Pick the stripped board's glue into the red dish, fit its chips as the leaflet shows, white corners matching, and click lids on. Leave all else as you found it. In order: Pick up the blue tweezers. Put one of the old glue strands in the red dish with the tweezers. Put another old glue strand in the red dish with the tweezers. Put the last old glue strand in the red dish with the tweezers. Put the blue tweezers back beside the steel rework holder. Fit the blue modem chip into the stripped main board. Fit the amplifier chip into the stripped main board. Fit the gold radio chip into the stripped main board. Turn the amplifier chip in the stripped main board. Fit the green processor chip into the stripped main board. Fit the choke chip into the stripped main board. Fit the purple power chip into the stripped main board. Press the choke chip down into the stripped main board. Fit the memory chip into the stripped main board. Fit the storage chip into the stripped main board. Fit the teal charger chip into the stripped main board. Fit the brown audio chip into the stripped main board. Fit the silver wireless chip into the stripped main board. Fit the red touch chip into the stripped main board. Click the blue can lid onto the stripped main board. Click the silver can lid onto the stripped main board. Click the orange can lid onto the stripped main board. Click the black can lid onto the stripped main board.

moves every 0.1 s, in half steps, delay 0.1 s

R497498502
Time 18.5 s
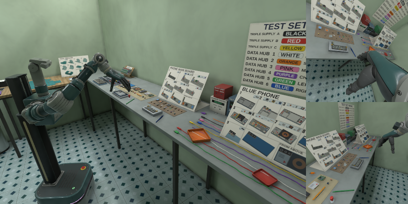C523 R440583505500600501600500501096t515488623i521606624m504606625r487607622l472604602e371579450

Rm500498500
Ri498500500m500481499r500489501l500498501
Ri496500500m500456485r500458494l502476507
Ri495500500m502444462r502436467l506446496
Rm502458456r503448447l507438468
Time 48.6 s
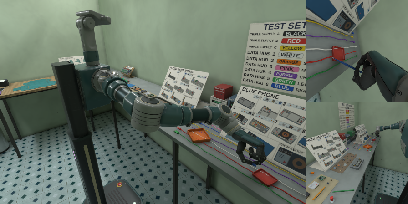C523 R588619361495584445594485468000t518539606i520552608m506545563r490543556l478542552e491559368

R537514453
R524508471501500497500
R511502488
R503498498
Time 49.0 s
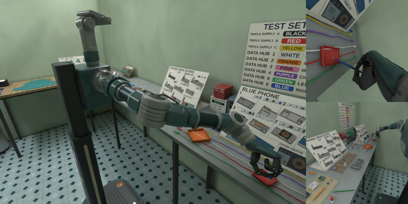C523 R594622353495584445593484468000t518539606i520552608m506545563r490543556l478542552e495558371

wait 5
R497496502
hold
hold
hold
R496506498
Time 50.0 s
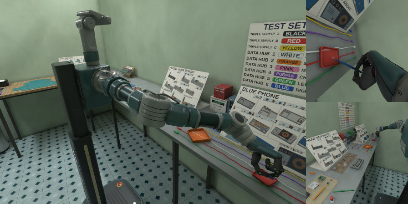C523 R594621354496584445593484468000t518539606i520552608m506545563r490543556l478542552e495558371

R497512495
R497518492
R497520492
R499518494
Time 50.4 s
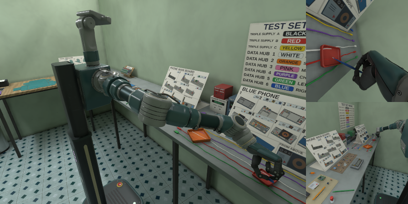C523 R594625352495584445593484468000t518539606i520552608m506545563r490543556l478542552e496557372

R496514498
hold
hold
hold
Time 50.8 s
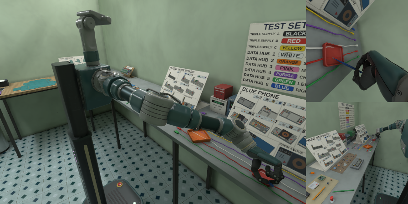C523 R594627352496584445593484468000t518539606i520552608m506545563r490543556l478542552e496557372

hold
Rt501503499
Rt501502499i500497498m500500501r500499501
Rt501501500i500498499m500499503r500499502l501499501
R497498499m500499504r500499503l501499502
R496496493t500501499i500499499m500499504r500499503l501499503
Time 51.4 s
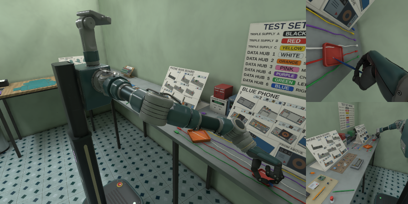C523 R594627352496584445593484468000t518538607i519552608m506544565r490542558l478541552e496557372

R493494488t500501499m500500504r500499503l500499503
R491480489500502500500r500499503
R489466502500504500500m500500503l500499502
R472460534500506500500r500500502
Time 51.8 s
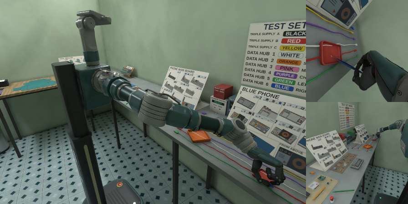C523 R594625350495584445593484467000t518537606i519553608m506544569r490541562l478540555e494557371

R448464568500510500500m500500502
R428478599500512500500t500501500r500500501l501500501
R416492614500512500500
R410500620498514501500
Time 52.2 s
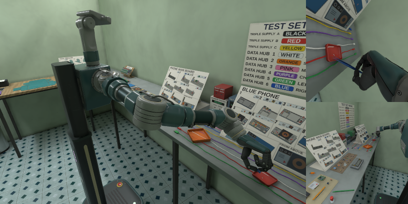C523 R583619364492584446591484461000t518537606i519553608m507544571r490541563l479539557e490558368

R410500620500514500500i500499500m500500501
R411500622501514502500r500500501l500500501
R411500622501514502500
R411500622499516503500
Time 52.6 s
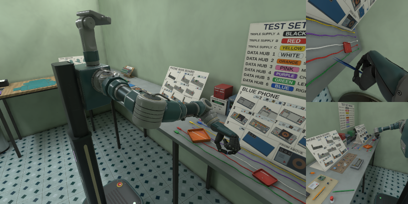C523 R565619388488584447587483453000t518537607i519553608m507543572r490541564l479539558e493556370

R414502615499514503500
R437500584499510503500
R461500550501508502500
R474500530
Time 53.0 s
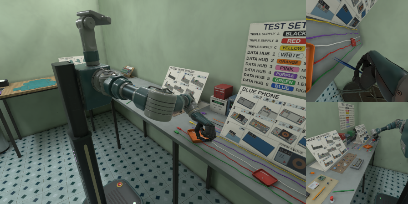C523 R551619408484584448583483447000t518537607i519553608m507543572r490541564l479539558e502555377

R476500526501504502500
R479498527
R479498527500504500500
R478500528500504500500
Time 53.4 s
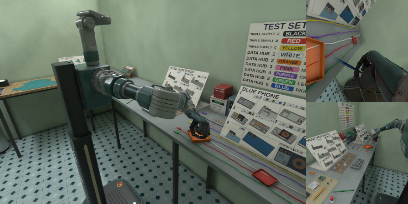C523 R547619414482584449582484445000t518537607i519553608m507543572r490541564l479539558e505555380

R477502531501504502500
R472500539501504502500
R450498567500508500500
R428494597499512498500e575420616
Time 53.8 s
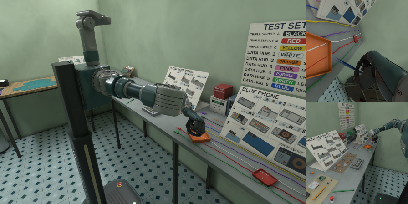C523 R542620421480584450580484442000t518537607i519553608m507543572r490541564l479539558e512551388

R416494614497514499500e576430641
R413498621498514501500e563458647
R413500621501514502500e548474649
R412500619501514502500e535486650
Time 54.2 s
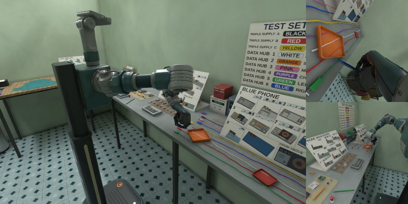C523 R526620444478584451575483436000t518537607i519553608m507543572r490541564l479539558e525540418

R411500622501514502500e523496646
R412502623501514502500e507490654
R412502623503514501500e493492651
R412500623503514501500e477488649
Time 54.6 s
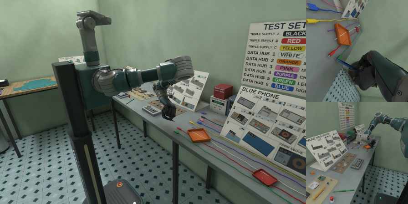C523 R509620468474584453568482429000t518537607i519553608m507543572r490541564l479539558e527538449

R412500623501516502500e468494638
R413502625501516502500e459506631
R412504623504514502500e455520617
R412504623504514502500
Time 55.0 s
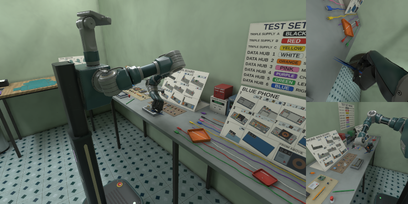C523 R492620493470585456561482423000t518537607i519553608m507543572r490541564l479539558e519538476

R412502623503514501500
R416502618501512502500
R428502599502510503500
R443502578504508502500e457534555
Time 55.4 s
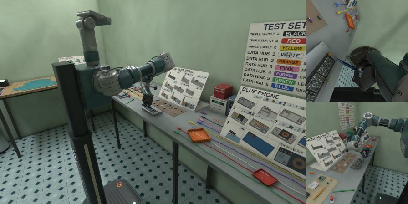C523 R478620514467585459555482418000t518537607i519553608m507543572r490541564l479539558e510543492

R460504553503506501500e475544532
R472506534501504502500e486542518
R485508517e494532509
R491508508503502501500
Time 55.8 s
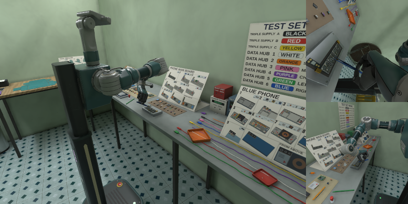C523 R469621527464585461551483416000t518537607i519553608m507543572r490541564l479539558e504551500

hold
hold
hold
hold
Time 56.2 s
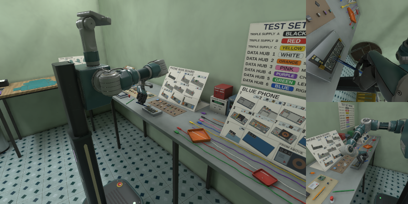C523 R468621528464585462550484415000t518537607i519553608m507543572r490541564l479539558e504552500

R500500500
R499502498
hold
R499500498
hold
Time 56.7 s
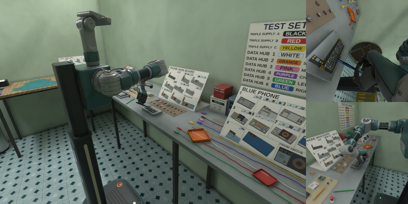C523 R468622527464585462550484415000t518537607i519553608m507543572r490541564l479539558e504552500

hold
R497500499
R496502498500498500500i501498498
R495504496r500500499e502512499
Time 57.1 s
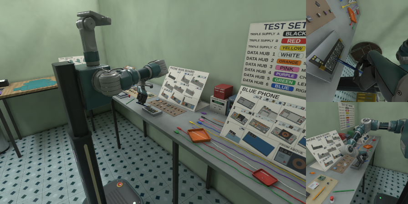C523 R468622527464585462551484415000t518537607i519553608m507543572r490541564l479539558e504552500

R497506492502494499500l500500499e505516497
R500508488502492499500i500498499m500500499
R498508489502494499500
R496508493
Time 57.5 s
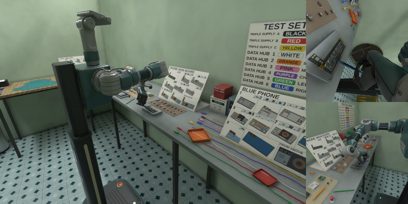C523 R469623526466586462554485417000t518537607i519552608m507544571r490541563l479539557e505554499

hold
hold
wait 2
R498500497
R497500495
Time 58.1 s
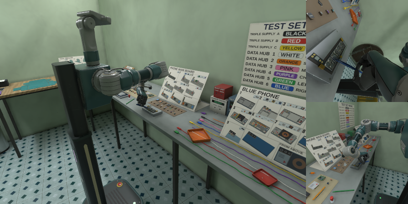C523 R468624525466586462554485417000t518537607i519552608m507543571r490541563l479539557e505554499

R497500495
hold
hold
hold
Rt500503498r500500499
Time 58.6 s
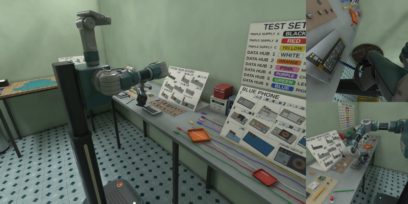C523 R468624525466586462554485417000t518537607i519552608m507543571r490541563l479539557e505554499

Rt500504498i500497499m500500498r500500498l500501498
R497500499m500500497r500500497
R496502498
Rr500501498l501500499
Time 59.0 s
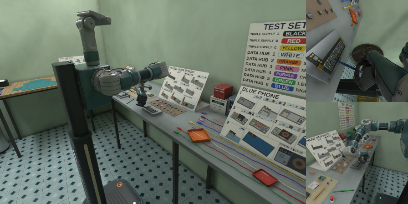C523 R468624525466586462554485417000t517538606i519552608m507544568r490541561l478540555e505554499

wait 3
Rt501504498i501496498m500501498r500500499l500501499
Ri501495497m500500497r499501498l500501498
Rt501505497m500500497r500501497
Rm500500497l500501498
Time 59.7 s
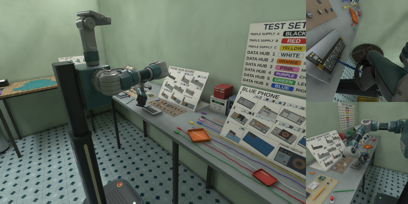C523 R468625524466586462554485417000t518538606i519552608m507544565r490542558l478541553e505554499

Rr500501498l500501498
Rt501505498m500501498
R498496501
R498492501
R498486501
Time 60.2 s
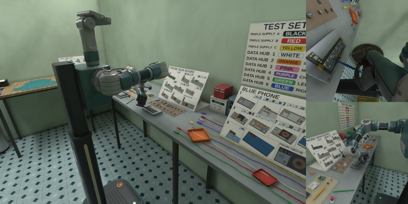C523 R468624525466586462554485417000t518538606i519552608m507545563r490543556l478542551e505554499

R499484498
R499484498
R499488498e498484501
R497492499e494484506
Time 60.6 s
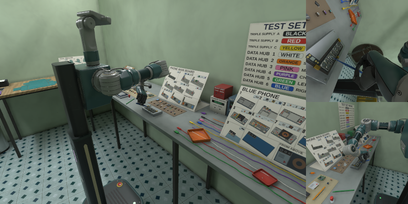C523 R468621525466586462554485417000t518538606i519552608m507545563r490543556l478542551e506553499

hold
hold
hold
R499502506500502500500i501496498
R499504510500506500500t500503498i500497498m500500501e498516504
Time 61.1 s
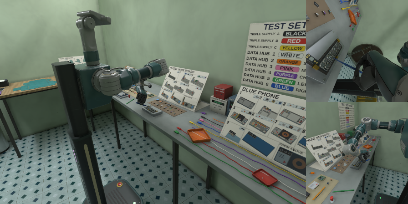C523 R468621525466586462554485417000t518538606i519552608m507545563r490543556l478542551e505550499

R500504512500506500500t500502499i500498499m500500502r500499502l501499501e498516504
R499502510500506500500m500499503r500499503l501499502
Rt500501499m500499504r500499503l501498503
Rt500501500i500498499m500499504r500499503l500499503
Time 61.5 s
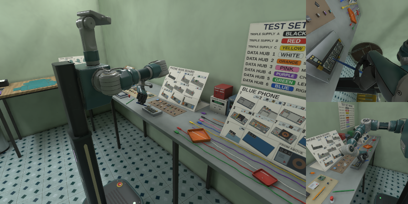C523 R468621527464586463551485415000t517538606i519552608m507544565r490542558l479541553e505552500

Rm500500504r500499503l500499503
Ri500499499
Rm499500502r500499502l500500502
Rm499500502
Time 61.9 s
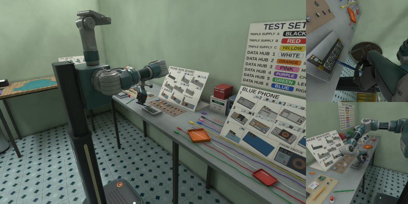C523 R468621527464586463550485415000t517537607i519552608m507544569r490541562l479540556e505552499

Rr500500502
R499500498
R500502496
R500504493
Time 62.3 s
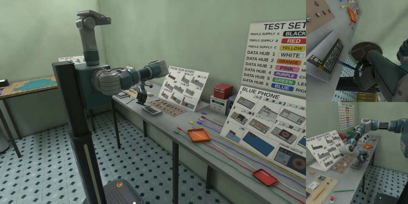C523 R468621527464586463550485415000t517537607i519553608m506543571r490541564l478540557e505552499

R500504493499502498500
R499504494500504500500
R497504495500504500500
R497504495e497486502
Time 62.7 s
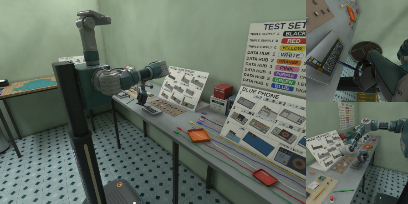C523 R469622526463586464549484414000t517537607i519553608m506543571r490541564l478540557e506553498

R497504495500502500500e493478507
R498504497500502500500
R496504498
R496504498
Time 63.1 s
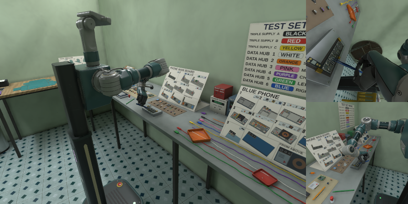C523 R468623525463586464548484414000t517537607i519553608m506543571r490541564l478540557e505550499

hold
hold
hold
Rt501503498i501497498r500500499
Rt501504498m500500498r500500498l501500499
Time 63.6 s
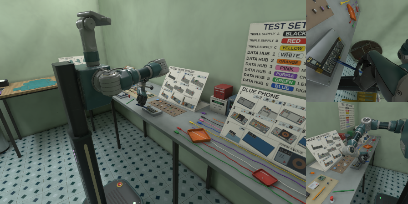C523 R468624525463586464548484414000t517538607i519553608m506543571r490541564l478540557e505551499

R496502498r500500497l501500498
Ri500497499m500500497
Rr500501498l500500498
hold
